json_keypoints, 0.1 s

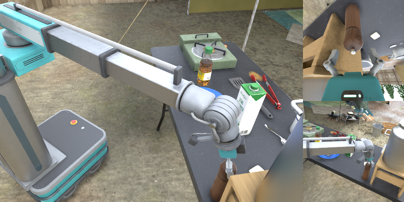R 17 -1063 169, 10 -31 -95, 95 31 0, 70. Camera -418 -1092 719, 63 44 -64, 58 -81 0
{"arm": {"points": [5.0, -1025.5, 282.9, -25.4, -1076.5, 169.3, 60.2, -1048.5, 169.5]}}

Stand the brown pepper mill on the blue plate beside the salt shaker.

{"arm": {"points": [5.0, -1025.6, 254.8, -25.4, -1076.4, 141.2, 60.1, -1048.5, 141.4]}}
